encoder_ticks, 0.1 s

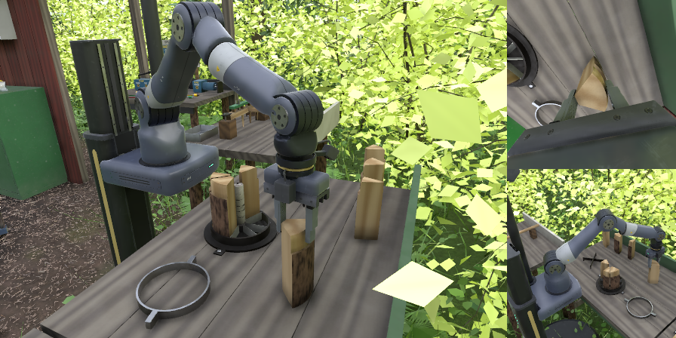R joints 25 60 50 0 70 76, 607 -258 149, 0 0 -100, 98 -20 0, 51. Torso joints 512. Base. Camera 808 -783 497, -44 82 -37, 89 46 -4
2335,2727,2622,2047,2844,2916,51,512,0,0,2048

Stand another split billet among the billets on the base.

2335,2721,2627,2047,2846,2901,40,512,0,0,2048
